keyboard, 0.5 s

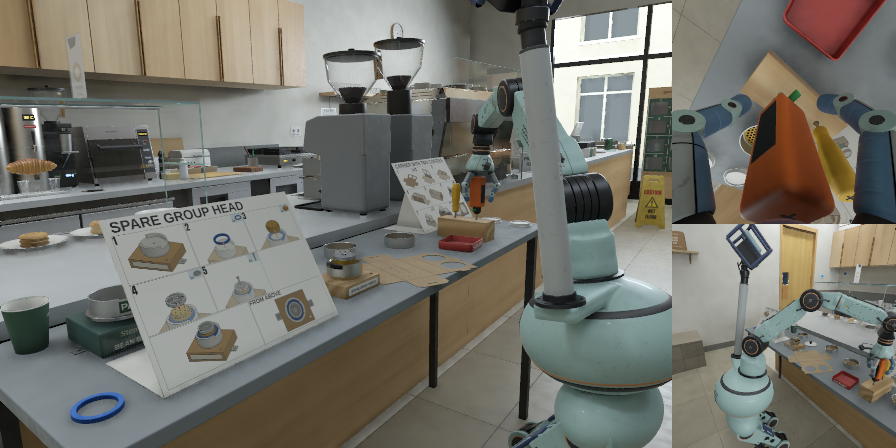R 491 248 1701, -6 100 0, -85 -5 52, 74, tips 0 -45 147, 39 23 147, -39 23 147. Base. Camera 400, -1 19 98, 100 3 0

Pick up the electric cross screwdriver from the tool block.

> a1 f1 w3 k1 q1 l2 x2 thumb 0 2 0 index -2 -1 0 middle 3 -1 0
